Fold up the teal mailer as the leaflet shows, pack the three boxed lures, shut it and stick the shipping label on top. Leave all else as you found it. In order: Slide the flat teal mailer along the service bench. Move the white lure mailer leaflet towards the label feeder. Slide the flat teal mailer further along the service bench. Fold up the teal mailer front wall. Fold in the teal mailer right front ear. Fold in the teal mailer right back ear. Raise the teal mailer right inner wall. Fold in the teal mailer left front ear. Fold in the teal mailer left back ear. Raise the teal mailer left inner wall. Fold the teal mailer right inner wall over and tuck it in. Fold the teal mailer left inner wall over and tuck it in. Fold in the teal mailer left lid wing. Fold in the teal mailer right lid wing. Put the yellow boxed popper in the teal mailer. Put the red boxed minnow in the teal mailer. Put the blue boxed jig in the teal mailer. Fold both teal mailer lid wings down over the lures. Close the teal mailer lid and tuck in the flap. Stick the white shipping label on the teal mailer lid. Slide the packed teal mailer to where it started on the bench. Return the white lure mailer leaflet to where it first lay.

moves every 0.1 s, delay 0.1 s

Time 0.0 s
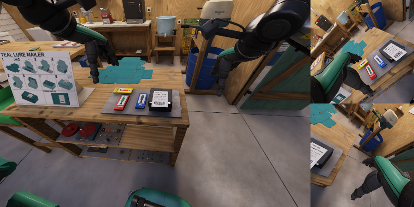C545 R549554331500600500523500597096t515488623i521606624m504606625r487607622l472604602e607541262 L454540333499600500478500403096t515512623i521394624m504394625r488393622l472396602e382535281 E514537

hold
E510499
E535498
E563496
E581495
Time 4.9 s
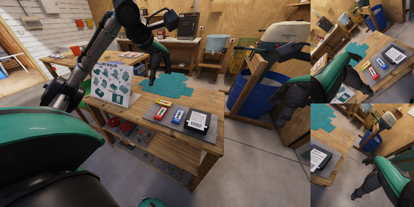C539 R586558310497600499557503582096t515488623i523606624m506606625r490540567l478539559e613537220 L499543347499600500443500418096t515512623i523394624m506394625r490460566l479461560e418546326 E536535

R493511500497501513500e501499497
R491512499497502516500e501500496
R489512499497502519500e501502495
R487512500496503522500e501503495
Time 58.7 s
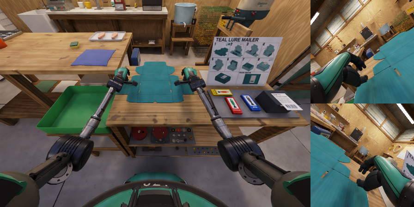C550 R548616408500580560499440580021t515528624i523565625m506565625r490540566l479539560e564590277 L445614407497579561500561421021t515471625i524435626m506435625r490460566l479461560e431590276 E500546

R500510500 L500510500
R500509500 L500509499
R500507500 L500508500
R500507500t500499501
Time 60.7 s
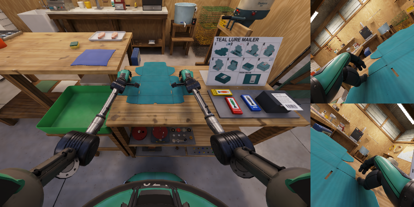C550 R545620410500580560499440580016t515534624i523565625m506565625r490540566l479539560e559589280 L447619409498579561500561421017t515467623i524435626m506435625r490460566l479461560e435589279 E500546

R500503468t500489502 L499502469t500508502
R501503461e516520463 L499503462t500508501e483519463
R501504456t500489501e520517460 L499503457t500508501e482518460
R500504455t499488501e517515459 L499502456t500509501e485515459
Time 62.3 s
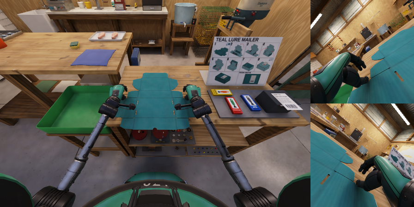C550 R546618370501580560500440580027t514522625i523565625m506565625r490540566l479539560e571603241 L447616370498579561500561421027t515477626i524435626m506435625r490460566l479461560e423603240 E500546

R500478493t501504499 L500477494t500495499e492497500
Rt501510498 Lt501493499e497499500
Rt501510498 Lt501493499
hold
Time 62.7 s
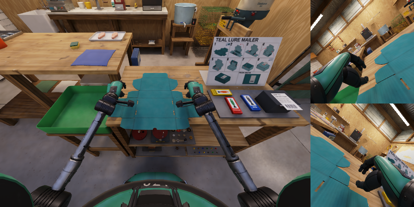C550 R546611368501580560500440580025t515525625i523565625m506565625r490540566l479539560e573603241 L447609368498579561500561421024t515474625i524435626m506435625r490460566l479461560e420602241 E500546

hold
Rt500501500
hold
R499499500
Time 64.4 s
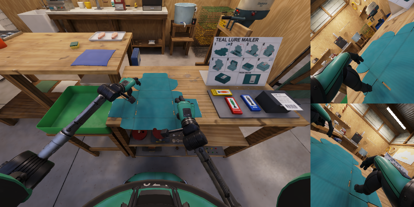C550 R526612333500578562499438578057t515511624i524583625m506583625r490540566l479539560e566601210 L465611371508591541456540419082t515502625i524405626m506405626r490460566l479461560e404588262 E500546

R472503457501500501500e498486470 L524500504492518505500
R472508460501500501500e498487474 L523501504492517505500
R475521471502500500500e497492484 L524501504492517505500
R478532483503500499500e503500502 L524501504492517505500
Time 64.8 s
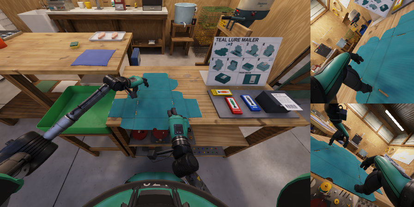C550 R515613316500577564500436577057t515511624i524583625m506583625r490540566l479539560e565596197 L475612372509596527434526429083t515502625i524405626m506404626r490460566l479461560e406581274 E500546

R486524493e507504509 L524502504492517505500
L524502504492516506500
R500501500 L524501504492516506500
L524501503493517505500
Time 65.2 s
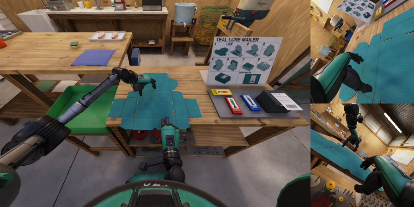C550 R509621311501575566499434575057t515511624i524583625m506583625r490540566l479539560e566596198 L484613373506599514417513445083t515502625i524405626m506404626r490460566l479461560e416575285 E500546

L524501503493517505500
L522503503493515505500
L514508502495509503500
L505514500
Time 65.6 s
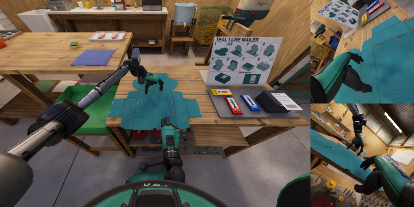C550 R509622311501575566499434575057t515511624i524583625m506583625r490540566l479539560e566596198 L495615374500600501406500467083t515502625i524405626m506404626r490460566l479461560e433567296 E500546

L500514499
L499511500
R500500500 L500508500
L500507500
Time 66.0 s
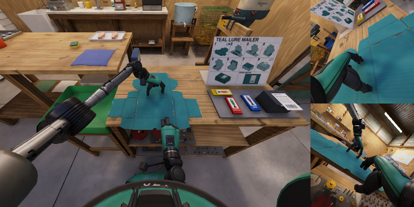C550 R509621311501575566499434575057t515511624i524583625m506583625r490540566l479539560e567596198 L495620374500600500405500468083t515502625i524405626m506405625r490460566l479461560e435568296 E500546

L500506500500500501500m500499500
L499506500m500498500
hold
Lm500497501
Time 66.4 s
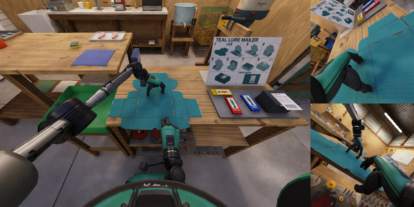C550 R509622311501575566499434575057t515511624i524583625m506583625r490540566l479539560e566596198 L496620375500600501405500468083t515503625i524405626m506406625r490460566l479461560e435569296 E500546

hold
Lt499499499m500496501
hold
R501501502 Lm500496501
Lm500496501
hold
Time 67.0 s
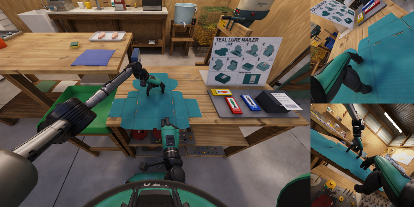C550 R509622311501575566499434575057t515511624i524583625m506583625r490540566l479539560e567596198 L496620375500600501405501468083t515503624i524405626m506405625r490460566l479461560e435569296 E500546

Lt500499501m500495502
hold
R500501506 L500507500
R500503516 L501509500
R500498519499500500500 L501510500m500494501
R500487515498500500500 Lm500493500
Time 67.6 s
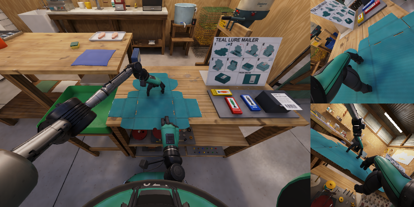C550 R509622314501575566499434575057t515511624i524583625m506583625r490540566l479539560e565597201 L496620375501600502405501468082t515503624i524405626m507406626r490460566l479461560e435569296 E500546

R501474511496500500500e499505511 L500510500t500499500m499492500
R502463511493500500500e503508520 Lm499491500
R502457515491500500500e503512535
R501454520489500500500t500502500e501516554 Lm499490500
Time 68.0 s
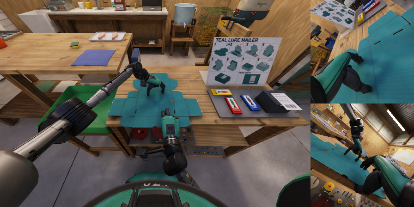C550 R509613319501579561499439579059t515509624i524583625m506583625r490540566l479539560e564600206 L496620375501600501405501468083t515503624i524405626m506406625r490460566l479461560e435569296 E500546

R500452526488500500500t500504500e499515572 Lt500498500
R500452532489500500500e496508585 Lm500491500
R500454537491500500500t500505500e496498589
R500458540493500500500t500505500e499487586
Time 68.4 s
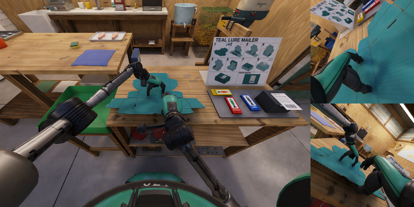C550 R509594328501587549499451587060t515508624i524583625m506583625r490540566l479539560e564605233 L496620375500600501405500468084t515503624i524405626m506403625r490460566l479461560e435568296 E500546

R501465538495500500500t500505500e503481572
R501475532e502482549 Lt501498501m501495501
R501493511500500501500t500505500e505494515 Li499500499
R501515482503500501500 Lt500497501m500496501
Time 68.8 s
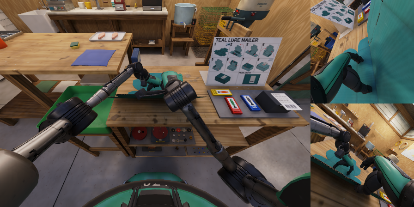C550 R509580342502591542499458591058t515510624i524583625m506583625r490540566l479539560e564599262 L496620375500600501405500468085t515503624i524404626m506402625r490460566l479461560e435568296 E500546

R501534464505500500500
R501542460505500500500t500502500 Li500499500m500496501
R501546465505500500500t500501501e532501451 Lm500497501
R503548471506500500500e532495456
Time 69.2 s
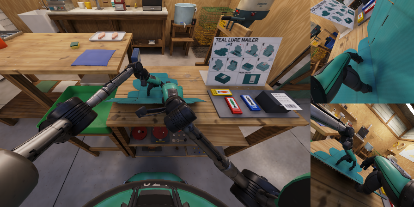C550 R509590331501588547499453588054t515513624i524583625m506583625r490540566l479539560e572602249 L496620375500600501405500468085t515503625i523404625m506402625r490460566l479461560e435568296 E500546

R504547478506500500500t500500501e528492464 L499504499
R504543484505500500500t500498499e521492472 L499494499m500498501
R505538489503500500500t500501499i500499500m500499500e515493481 L496482492499503501500t500501500i500498500m501496501
R506533493500500500500t500506499i500496500m500497500r500500499l500500499e511494488 L491470477500508500500t500503500m501499500
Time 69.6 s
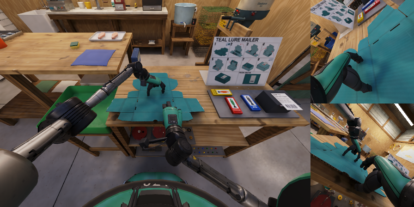C550 R511611320501583555499445583055t515513625i524583625m506583625r490540566l479539560e585598231 L496618374499600500405500468084t515501625i523404625m506400626r490460566l479461560e433568295 E500546

R505523495498500500500t500501500i500499500m500499500r500501500l500501500 L485474462500513500500t500506499i500496500m500499499
R503511498498500500500i500499500m500498500r500500501l500500501 L479486453500516500500
R501503500498500500500t500497500m500499500r500500501l500500501 L482496460499513500500
L490500479
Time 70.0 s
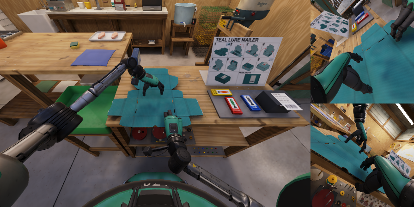C550 R513619318501584554499446584051t515515624i524581625m506581625r490540566l479539560e587597229 L489610359499600502401500486093t515506624i523399625m506398625r490460566l479461560e418572289 E500546

L498500495498502500500
hold
hold
L500500499500500500500
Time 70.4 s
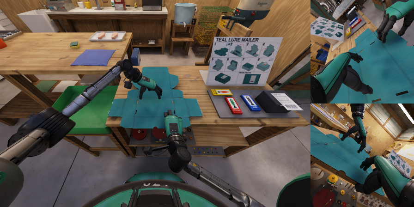C550 R513619318501585553499447585052t515513624i524581625m506580625r490540567l479539560e587598229 L488610356499600500401499490093t515507624i523399625m506398625r490460566l479461560e418572289 E500546

R499499499
R499499499
hold
R500500499
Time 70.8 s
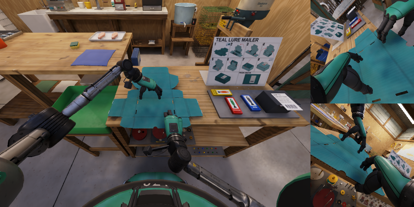C550 R513619318501585553499447585052t515513624i524581625m506580625r490540567l479539560e587598229 L488610356499600500401499490093t515507624i523399625m506398625r490460566l479461560e418572289 E500546

hold
hold
R500500500499500500500 L495509489500503500500
R500500500498500500500 L491519480500505500500
R499499501498500500500 L492523483500504500500
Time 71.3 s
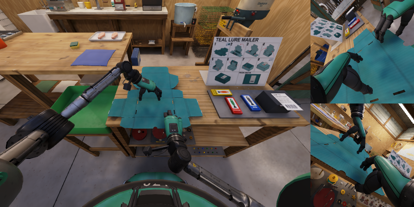C550 R512619318501585552499448585052t515513624i524581625m506580625r490540567l479539560e587598229 L487613353499600500400499492093t515507624i523399625m506398625r490460566l479461560e417573288 E500546

R499499501498500500500 L497521492
R501498501498500500500 L500519498
R501496502497500500500 L501515500
R501490506494500500500 L500510500
